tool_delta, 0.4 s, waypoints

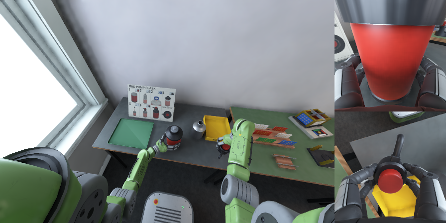R 392 739 316, -1 100 0, -92 -1 38, 52, tips 20 -33 146, 18 34 146, -18 35 146, -18 -34 146. L 49 796 413, 80 13 59, 59 0 -81, 103, tips 18 60 148, 18 -59 147, -18 -59 147, -18 60 147. Base. Camera 853, 0 75 66, 100 0 0

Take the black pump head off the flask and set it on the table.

R494456566501499499486t498534487i502451477m502450476r502550476 L500500500501500500485t500461498i500561488m500561489r500437489 B500500500
